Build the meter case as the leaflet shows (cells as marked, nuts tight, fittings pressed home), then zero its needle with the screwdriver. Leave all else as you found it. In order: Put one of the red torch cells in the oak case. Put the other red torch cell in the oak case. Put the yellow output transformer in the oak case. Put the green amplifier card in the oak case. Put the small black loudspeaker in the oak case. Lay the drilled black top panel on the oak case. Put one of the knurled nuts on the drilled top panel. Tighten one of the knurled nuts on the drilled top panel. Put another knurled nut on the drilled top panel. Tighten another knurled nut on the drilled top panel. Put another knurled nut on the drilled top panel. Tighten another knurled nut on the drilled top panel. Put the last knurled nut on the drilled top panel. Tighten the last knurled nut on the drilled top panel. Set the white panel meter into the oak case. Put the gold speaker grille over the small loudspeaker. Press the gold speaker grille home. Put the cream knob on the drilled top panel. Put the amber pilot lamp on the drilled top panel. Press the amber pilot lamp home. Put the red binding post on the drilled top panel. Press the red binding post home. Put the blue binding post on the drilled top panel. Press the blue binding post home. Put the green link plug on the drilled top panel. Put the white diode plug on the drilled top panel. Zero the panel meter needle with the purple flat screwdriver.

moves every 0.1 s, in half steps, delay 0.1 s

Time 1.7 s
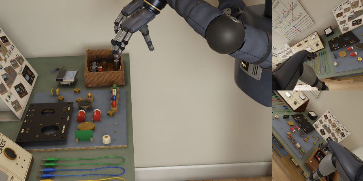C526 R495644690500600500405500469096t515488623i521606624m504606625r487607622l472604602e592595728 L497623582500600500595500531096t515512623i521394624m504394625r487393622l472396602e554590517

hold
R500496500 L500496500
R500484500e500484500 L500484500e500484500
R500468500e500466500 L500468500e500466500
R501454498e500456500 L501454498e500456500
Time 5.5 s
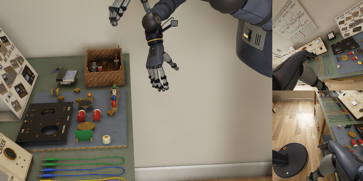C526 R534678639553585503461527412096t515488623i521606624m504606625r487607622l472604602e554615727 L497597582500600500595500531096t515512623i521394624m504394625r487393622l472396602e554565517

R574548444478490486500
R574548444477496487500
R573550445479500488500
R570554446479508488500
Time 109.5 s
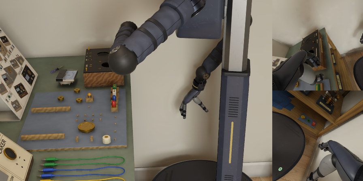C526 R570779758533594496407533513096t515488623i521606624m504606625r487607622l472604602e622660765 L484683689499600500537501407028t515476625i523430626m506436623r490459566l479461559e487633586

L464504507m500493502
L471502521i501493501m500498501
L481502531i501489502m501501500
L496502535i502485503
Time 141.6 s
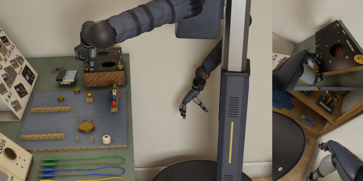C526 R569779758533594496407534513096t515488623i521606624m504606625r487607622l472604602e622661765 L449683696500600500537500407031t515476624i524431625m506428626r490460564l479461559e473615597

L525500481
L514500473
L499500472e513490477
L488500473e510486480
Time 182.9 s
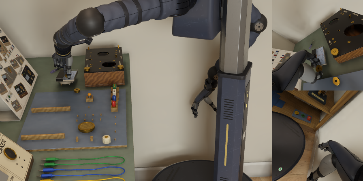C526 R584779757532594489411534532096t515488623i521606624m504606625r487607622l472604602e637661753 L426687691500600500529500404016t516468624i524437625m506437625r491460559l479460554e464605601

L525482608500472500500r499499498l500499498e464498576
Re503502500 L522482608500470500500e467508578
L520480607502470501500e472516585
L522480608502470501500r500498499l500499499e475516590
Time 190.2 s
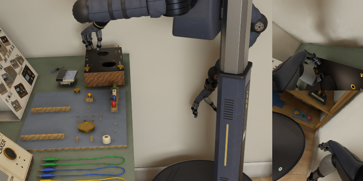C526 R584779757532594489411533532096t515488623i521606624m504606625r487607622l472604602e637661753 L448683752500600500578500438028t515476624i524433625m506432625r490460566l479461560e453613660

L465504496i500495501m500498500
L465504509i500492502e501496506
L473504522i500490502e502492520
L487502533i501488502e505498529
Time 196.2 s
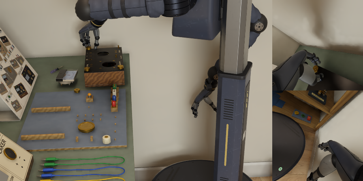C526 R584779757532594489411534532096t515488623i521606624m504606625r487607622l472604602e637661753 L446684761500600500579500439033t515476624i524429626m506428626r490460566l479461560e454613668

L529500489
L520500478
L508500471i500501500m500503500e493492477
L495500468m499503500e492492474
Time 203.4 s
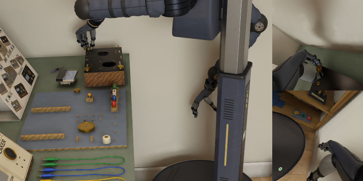C526 R584779757532594489411534532096t515488623i521606624m504606625r487607622l472604602e637661753 L441684759500600500579500439018t515470625i525438627m507437627r490460566l479461560e454612667

Lt502482493i497510496m499508495l501500497
Lt502482494i497511496m499509496r500500497
L500498500500506500500t502481494i498512496m500510496r500500497l501499497
L500498500500536500500t502482494r500500497l501500498
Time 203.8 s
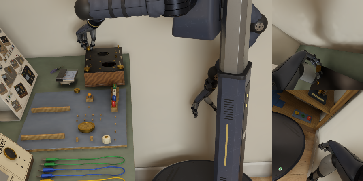C526 R584779757532594489411534532096t515488623i521606624m504606625r487607622l472604602e637661753 L442684759500600500578500438016t515468624i524438626m506437625r490460563l479461557e454612667

L501500498500568500500r500500497l500500498
L501500498501574498500r500500497l500500498e492480471
L501500498501566498500e495470486
L501500498500562500500r500499497l500499498
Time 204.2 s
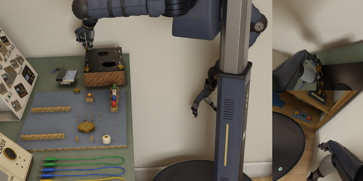C526 R584779757532594489411534532096t515488623i521606624m504606625r487607622l472604602e637661753 L441685759500600500544500410015t515468624i525439625m506437625r490460559l479460554e452610662

L500500500500560500500
L500498500500558500500
L500498500501554498500r499499499l500499498
L500500500501534498500
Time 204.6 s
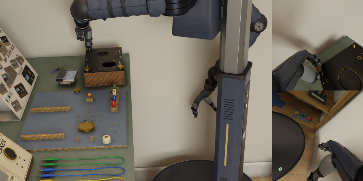C526 R584779757532594489411534532096t515488623i521606624m504606625r487607622l472604602e637660753 L441684759500600499502499400015t516469624i525439625m506438625r491459557l479459552e452610661

hold
Lt499481494m500508497r500499499
hold
Lt499486496i498508498m500506498
Lt500495498i499503499m500502499
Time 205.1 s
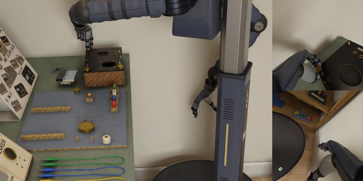C526 R584779757532594489411534532096t515488623i521606624m504606625r487607622l472604602e637660753 L441684759501600500493500400015t517469624i525439625m506438625r490458556l478459551e453614661

Lt500501500i500499500m500499500r500501501
Lt500502500i500498500m500498500
Lt500503500i500497500m500497500
Lt500504500i500496500m500496500
Lt499505500i500493500m500494500r500500503l501502502
Li499495500r500501504l500502505
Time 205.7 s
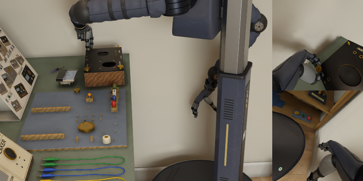C526 R584779757532594489411534532096t515488623i521606624m504606625r487607622l472604602e637660753 L441684759501600500493500400024t517473624i525434626m506434625r490459557l478459551e453614661

Lt499502500r500499505l500501504
Lr500500505l500501503
L500498500500496500500t499500500r500500504l500499503
L500500500500476500500r500501503
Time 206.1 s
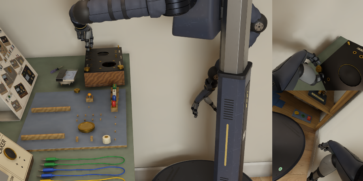C526 R584779757532594489411534532096t515488623i521606624m504606625r487607622l472604602e637660753 L441685759501600500493500400031t516476624i524430626m506430625r490459563l478461556e453614661

L500500500499454502500r500500502l500500503e496472492
L501500498499444502500r500500502e497490490
L503500500500438500500e501520493
L502500501500430500500l501500501e506550495
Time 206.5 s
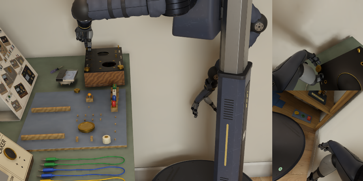C526 R584779757532594489411533532096t515488623i521606624m504606625r487607622l472604602e637661753 L442685759500600499531499405031t515476624i524430626m506430625r490460566l478461559e452612660

L499498502502422501500e513566503
L499498502502412501500
L499500502500402500500
L502500504499398502500e525518572
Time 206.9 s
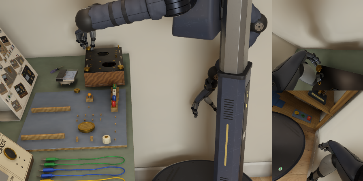C526 R584779757532594489411534532096t515488623i521606624m504606625r487607622l472604602e637661753 L441684759501600500582500443031t515476624i524430626m506430625r490459566l479461559e456623665

L502500501499398502500
L502500501499430502500
L503502500497470500500
hold
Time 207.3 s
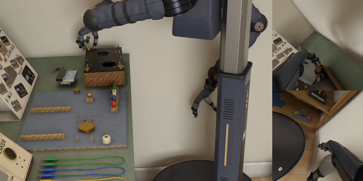C526 R584779757532594489411534532096t515488623i521606624m504606625r487607622l472604602e637661753 L442684760500600500599500490031t515476624i524430626m506430625r490459566l479461559e460626676

hold
Lt500498500i500504500m500502500
L500500500t500490500i500512500m500510500
Lt500489500i500513500m500512500
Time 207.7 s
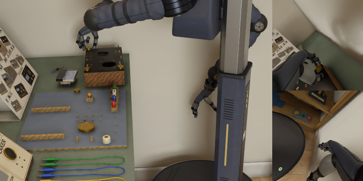C526 R584779757532594489411534532096t515488623i521606624m504606625r487607622l472604602e637661753 L442684760500600500599500490025t515474624i524434626m506432625r490459566l479461559e460626676

Lt500489500i500507499m500511500
Lt500499499i499503498m500500499r500500499
Lt501491496i498505497m500502497r500500497l500500498
Lt502484493i498509496m500506495
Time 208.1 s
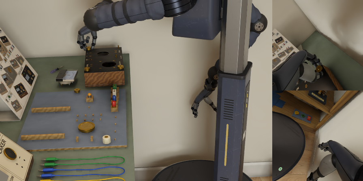C526 R584779757532594489411534532096t515488623i521606624m504606625r487607622l472604602e637661753 L441684759500600500599500490018t515469624i524437626m506436626r490459566l479461559e460626676

Lr500500497l501500497
Lt501490497i499507498m500505498r500500497
Ll501500498
Li498508498r500500497l500500498
Lt501489497r500500497l500500498
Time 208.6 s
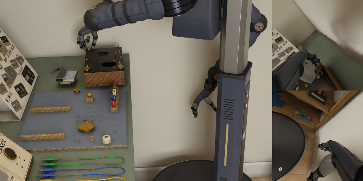C526 R584779757532594489411534532096t515488623i521606624m504606625r487607622l472604602e637661753 L442685759500600500599500490016t515468623i524438625m506436625r490460561l479460555e460626676

Ll500500498
L500498500500502500500t501487496i498509497m500506497r500499497l500499498
L501498498500518500500t502479493i498513496m500510496l500499498
L501498498500536500500t502478492
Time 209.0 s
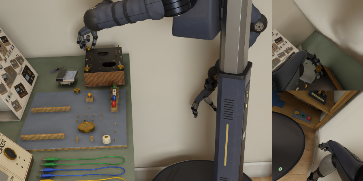C526 R584779757532594489411534532096t515488623i521606624m504606625r487607622l472604602e637661753 L442685760500600500599500488016t515468623i524438625m506436625r491459558l479460553e460626676

L501498498501532498500t502476491i498515495m500512495r499499498l500499498
Lt501473489i497517494m500513495
Lt500472488i497518493m500513494r499499499
Lr500498499
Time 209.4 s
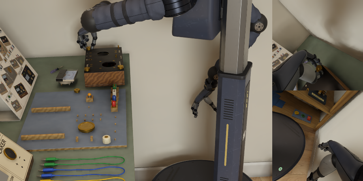C526 R584779757532594489411534532096t515488623i521606624m504606625r487607622l472604602e637661753 L441684759500600500596500471015t517468624i525438626m506438624r490458556l478459551e458625671

L502498501500502500500
L502498501500518500500
L502498501500536500500e488486473
L502498501500532500500
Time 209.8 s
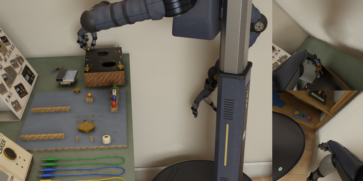C526 R584779757532594489411534532096t515488623i521606624m504606625r487607622l472604602e637661753 L441684759500600500591500459014t517468624i526439625m506438624r490457556l478459551e457624669

hold
hold
L500498500500522500500
L500498500502540501500
